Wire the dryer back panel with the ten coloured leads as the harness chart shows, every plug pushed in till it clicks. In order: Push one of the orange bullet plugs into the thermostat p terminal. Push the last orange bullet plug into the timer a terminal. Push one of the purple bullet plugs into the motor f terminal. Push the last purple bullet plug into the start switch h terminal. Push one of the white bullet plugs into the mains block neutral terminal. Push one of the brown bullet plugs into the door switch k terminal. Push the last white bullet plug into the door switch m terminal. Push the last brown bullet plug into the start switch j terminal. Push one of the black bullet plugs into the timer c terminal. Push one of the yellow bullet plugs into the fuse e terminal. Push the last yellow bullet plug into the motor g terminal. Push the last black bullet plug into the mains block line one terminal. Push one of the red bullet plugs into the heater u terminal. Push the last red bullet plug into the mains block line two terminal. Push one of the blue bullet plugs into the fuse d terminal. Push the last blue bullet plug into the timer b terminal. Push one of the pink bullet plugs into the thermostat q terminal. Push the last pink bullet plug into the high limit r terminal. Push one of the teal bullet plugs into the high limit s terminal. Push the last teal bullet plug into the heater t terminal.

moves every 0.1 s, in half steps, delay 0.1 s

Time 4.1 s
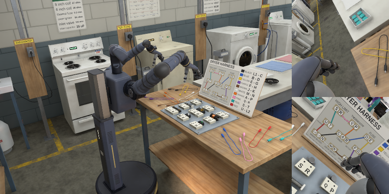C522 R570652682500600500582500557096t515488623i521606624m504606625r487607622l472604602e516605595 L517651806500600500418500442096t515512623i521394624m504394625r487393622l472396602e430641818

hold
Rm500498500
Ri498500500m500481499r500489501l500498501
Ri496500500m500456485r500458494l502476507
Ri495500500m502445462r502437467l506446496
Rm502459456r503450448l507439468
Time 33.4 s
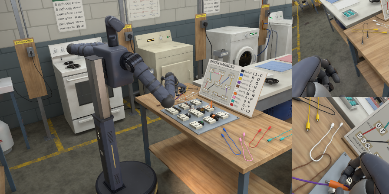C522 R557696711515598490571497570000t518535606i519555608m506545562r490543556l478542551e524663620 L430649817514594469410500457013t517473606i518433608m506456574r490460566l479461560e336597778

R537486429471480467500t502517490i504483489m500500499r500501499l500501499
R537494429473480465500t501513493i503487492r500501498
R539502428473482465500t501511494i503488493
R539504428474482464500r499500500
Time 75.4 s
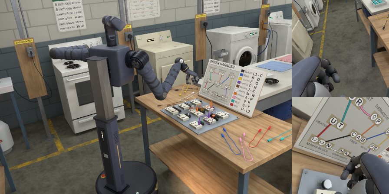C522 R580680730498599488600502505013t517527606i517567608m507544574r490540566l479540559e514678684 L388648811523594475427500431013t517473606i518433608m506456574r490460566l479461560e311597745

R498520566534538495500
R496526567534538493500e473500527
R496532567533540491500e486502508
R497538564532540489500e493502500
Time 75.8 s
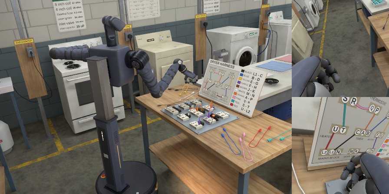C522 R580686748503599516596501472013t517527606i517567608m507544574r490540566l479540559e506677694 L388649811523594475427500431013t517473606i518433608m506456574r490460566l479461560e311597745

R495544565531540485500e493502497
R497552564530540483500e496502498
R500562554527536483500e502502496
R505568541526532484500e510500493
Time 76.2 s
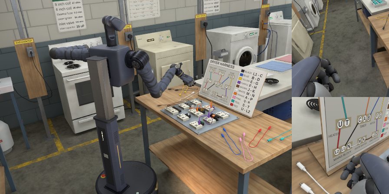C522 R580698762522592533584500446013t517527606i517567608m507544574r490540566l479540559e506677694 L388649811523594475427500431013t517473606i518433608m506456574r490460566l479461560e311597745

R508566524519526486500e513498491
R508554511513518491500e514498492
R504530505e509498496
R501508502502502499500
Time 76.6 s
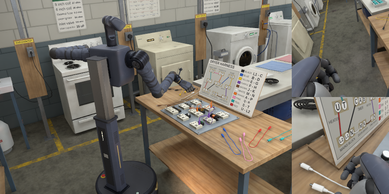C522 R582709766533586539576500435013t517527606i517567608m507544574r490540566l479540559e508677693 L388648811523594475427500431013t517473606i518433608m506456574r490460566l479461560e311597745

hold
R499500498
R501504502
R516518518501500502500e525486511
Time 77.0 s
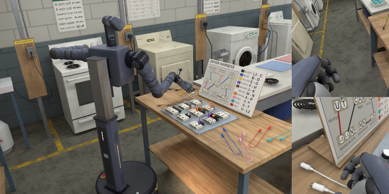C522 R582709766534586539576500435013t517527606i517567608m507544574r490540566l479540559e509676693 L388649811523594475427500431013t517473606i518433608m506456574r490460566l479461560e311597745

R530532535e537472528
R535546534500502500500e529470536
R524550527
R511532515
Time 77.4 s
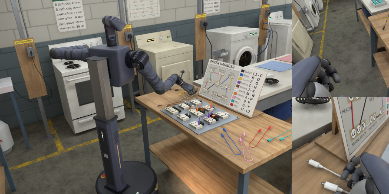C522 R588718773534586538575500434013t517527606i517567608m507544574r490540566l479540559e515671700 L388649811523594475427500431013t517473606i518433608m506456574r490460566l479461560e311597745

hold
R500504500r500500501
Rt500504500i500496500
Rt500505500i500495500
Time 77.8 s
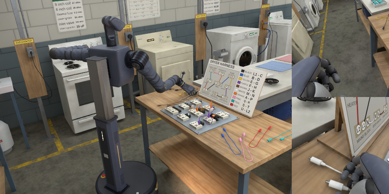C522 R588719774534586538575500434012t517528606i518566608m507544574r490540566l479540559e515670701 L388648811523594475427500431013t517473606i518433608m506456574r490460566l479461560e311597745

Ri500495500
Ri501495500
Rt500501500i501495500
Rt500502500i501495500
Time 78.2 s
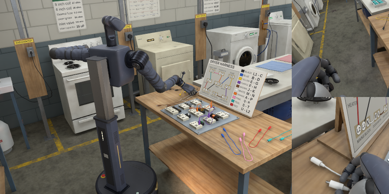C522 R588719774534586538575500434005t517532606i518561608m507544574r490540566l479540559e515670701 L388648811523594475427500431013t517473606i518433608m506456574r490460566l479461560e311597745

Rt500503500i500495500
Rt500503500i500495500
Rt500501499i500497499r500501500
Rt501505497i501494496m500500498r500501498l500500499
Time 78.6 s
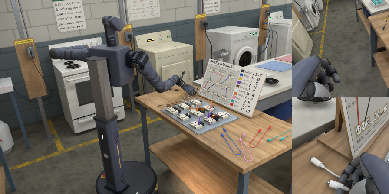C522 R588719774534586538575500434002t517533607i518557609m507544574r490540566l479540559e515670701 L388648811523594475427500431013t517473606i518433608m506456574r490460566l479461560e311597745

Rt501509495i502491494m500500497r500500497l500500497
Ri502491495m500500497r500500497
Rm500500497r500500497
R497504500m500500497r500500497l501501498
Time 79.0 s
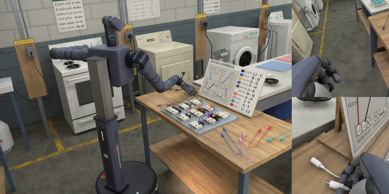C522 R588719774534586538575500434000t517534606i519556608m507544571r490540563l479540557e515670701 L388648811523594475427500431013t517473606i518433608m506456574r490460566l479461560e311597745

Rm500500497r500500497l501501498
Rm500500497r500500497l500501498
hold
Rt501509496m500500497r500501497l500500498
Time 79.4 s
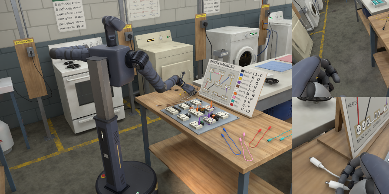C522 R588719774534586538575500434000t518535606i519556608m507544567r490540560l479541554e515670701 L388648811523594475427500431013t517473606i518433608m506456574r490460566l479461560e311597745

Ri501490495m500500497
R498488501t502516492i503485491m500501498l500501498
R499466498t503522486i505479485m500501498r499501499
R493442480498496504500e508512470
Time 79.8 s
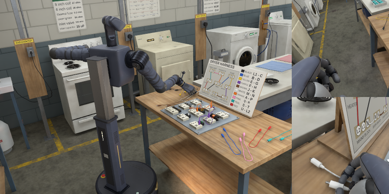C522 R588716774533586539575500434000t518535606i519556608m507544564r490541557l478542552e515670701 L388649811523594475427500431013t517473606i518433608m506456574r490460566l479461560e311597745

R481428457491490509500t503523485r500501499l500500499e511520447
R473428438485484511500i505479484r500501499
R467436427484480512500
R465442421481480511500
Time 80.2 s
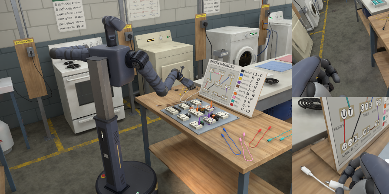C522 R582701761523591534582500443000t517535606i519556608m507545563r490542556l478542551e517675688 L388648811523594475427500431013t517473606i518433608m506456574r490460566l479461560e311597745

R463444421479480512500
R464446423479480512500e518504443
R465446421478480511500e522498445
R465448424480480510500e522496452
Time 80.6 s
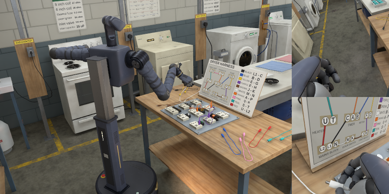C522 R574689744512597522589499455000t517535606i519556608m507545563r490542556l478542551e520676675 L388648811523594475427500431013t517473606i518433608m506456574r490460566l479461560e311597745

R467452430480482510500e518496460
R473460445483484507500e481512494
R481468460487488507500e442526529
R486484473491494504500e448520530
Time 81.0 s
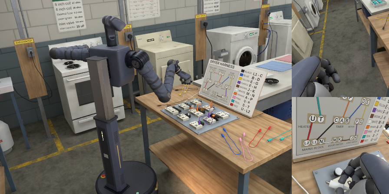C522 R568680731505599512594500466000t517535606i519556608m507545563r490542556l478542551e516679673 L388648811523594475427500431013t517473606i518433608m506456574r490460566l479461560e311597745

R493494487e478508514
Rt503522486r500501499
Rt502518489i504482488m500501499
Rt502514492i503486491m500501498r500501498l500501499
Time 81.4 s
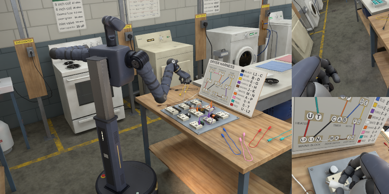C522 R567680730504599510594499467000t517535606i519556608m507545563r490543556l478542551e513680675 L388648811523594475427500431013t517473606i518433608m506456574r490460566l479461560e311597745

Rt501511494i502489493r500501499
hold
Rm500500501 B500500494
B500500482
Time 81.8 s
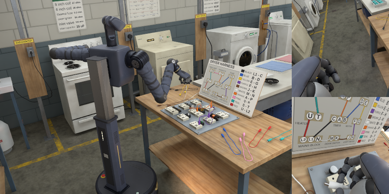C522 R567679729504599510594499466001t517535607i523555608m507546562r490544555l478543550e513680675 L388649812523594475427500432013t517473606i518433608m506456574r490460566l479461560e311597745

B500500465
L504500499 B500500450
R503500498t504512493r500500501l501499501 B500500440
R502500496 L504500499 B500500434
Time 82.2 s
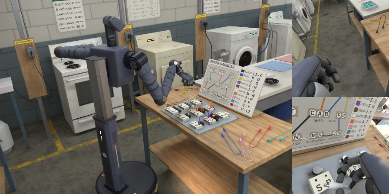C522 R573679709506599509589499454001t516535607i523555608m507546562r490544555l478542550e511680663 L407649816520594472418500442013t517473606i518433608m506456574r490460566l479461560e321597761

B500500431
B500500433
B500500440
B500500450
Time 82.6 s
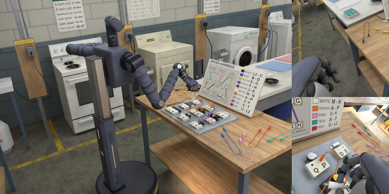C522 R575679679507599508578499437001t517534607i523555608m507546562r490544556l478542551e505680646 L434649817513594469408500460013t517473606i518433608m506456574r490460566l479461560e339597780

B500500463
R500500503 B500500480
L496500501
R498498504t505512493i498488493 L494500502
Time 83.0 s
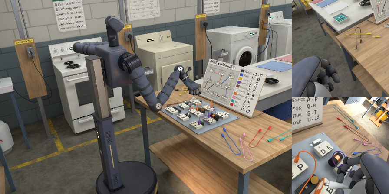C522 R575680668508599508573499431001t517534607i523555608m507546562r490544556l478542551e502680640 L444649816511594468406500467013t517473606i518433608m506456574r490460566l479461560e346597786

hold
hold
Rt502512494i502490495
hold
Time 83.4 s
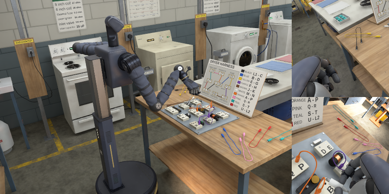C522 R574679669508599507573499432001t520535606i518555609m507546562r490544556l478542551e503680641 L443649816511594468406500466013t517473606i518433608m506456574r490460566l479461560e346597786

hold
hold
hold
hold
hold
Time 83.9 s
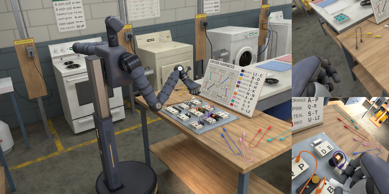C522 R574679669508599507573499432001t521535606i518556609m507546562r490544556l478542551e503680641 L443649816511594468406500466013t517473606i518433608m506456574r490460566l479461560e345597786

R494504502495492504500e496502505
R488506504489482508500e491504511
R479510508481474514500t500511494i502489493e488506514
R474514509474466516500e485506511
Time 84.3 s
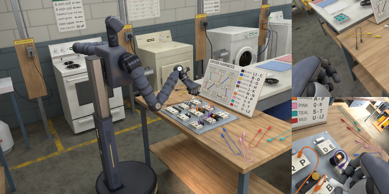C522 R572681669502600500581498441001t520535606i518556609m507546562r490544556l478542551e501681643 L443649816511594468406500466013t517473606i518433608m506456574r490460566l479461560e345597786

R471516511472462515500e484506504
R471516511472462513500e486504498
R471516511471464511500e491504487
R471516511470464509500e492502479
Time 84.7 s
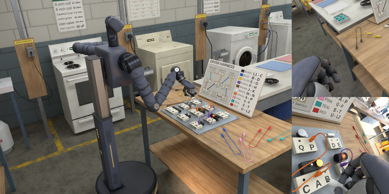C522 R565684671495597477594497467001t520535606i518556609m507546562r490544556l478542551e498682642 L443649816511594468406500466013t517473606i518433608m506456574r490460566l479461560e345597786

R469516512469462508500
R468518511469462505500e482504478
R465518510468464503500e471510484
R465518510468464501500e463512487
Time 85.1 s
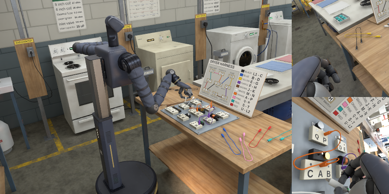C522 R558688672501588453600496495001t520535606i518556609m507546562r490544556l478542551e494683637 L443649816511594468406500466013t517473606i518433608m506456574r490460566l479461560e345597786

R465518510469462498500t499511495e460510482
R465518510469462495500e455510478
R465518510470464492500e454506474
R464520509469464491500e451504469
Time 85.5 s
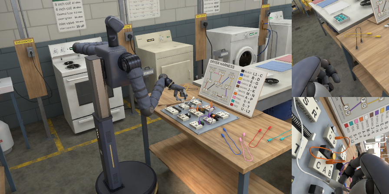C522 R551691674520574436597495525001t518535607i519556609m507546562r490544556l478542551e485685633 L443649816511594468406500466013t517473606i518433608m506456574r490460566l479461560e345597786

R463520507469462488500e450502462
R463520507471464487500e465496451
R467520506475466486500t501512493i502488492e483490446
R474522504478470486500
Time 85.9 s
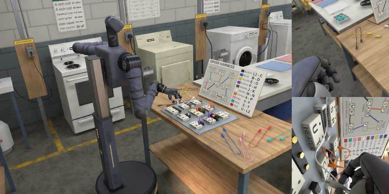C522 R544694676545556431586494551001t518535607i520556609m507546562r490544556l478542551e477684623 L443649816511594468406500466013t517473606i518433608m506456574r490460566l479461560e345597786

R481526501483476487500t501513493i501487491
R488526501489482491500i499487491
R494518499494490495500t502512494i498489493
hold
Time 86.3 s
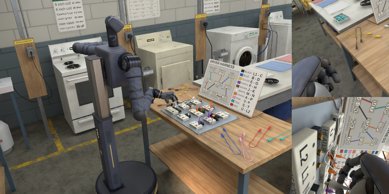C522 R542699676559545433577494563001t517535607i520555609m507546562r490544556l478542551e476682615 L443649816511594468406500466013t517473606i518433608m506456574r490460566l479461560e345597786

hold
Rt503512494
hold
hold
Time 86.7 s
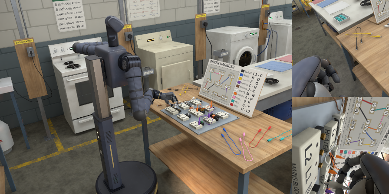C522 R542699676559545433577494563001t518534607i522555609m507546562r490544556l478542551e476682615 L443649816511594468406500466013t517473606i518433608m506456574r490460566l479461560e345597786

hold
R506506501
R510512500t503513493i499488492
R509514499
